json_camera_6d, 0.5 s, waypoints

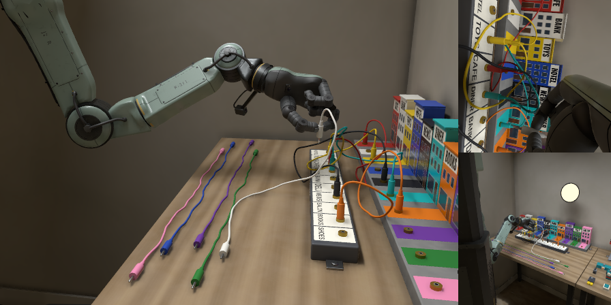R 192 -48 869, 31 72 -62, 95 -19 25, 0, tips 22 42 129, 25 65 131, 8 54 76, -13 51 68. Base. Camera 330, -1 -96 -28
{"arm": {"position": [0.192, -0.048, 0.869], "rotation": [-0.066, 0.669, 0.741, 0.949, -0.187, 0.254], "gripper": 0.000, "thumb": [0.022, 0.042, 0.129], "index": [0.025, 0.065, 0.131], "middle": [0.008, 0.054, 0.076], "ring": [-0.013, 0.051, 0.068]}, "base": [0.000, 0.000, 0.000]}

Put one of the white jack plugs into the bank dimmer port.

{"arm": {"position": [0.221, 0.011, 0.865], "rotation": [-0.060, 0.774, 0.630, 0.935, -0.177, 0.307], "gripper": 0.000, "thumb": [0.024, 0.051, 0.125], "index": [0.027, 0.057, 0.126], "middle": [0.008, 0.054, 0.076], "ring": [-0.013, 0.051, 0.068]}, "base": [0.000, 0.000, 0.000]}
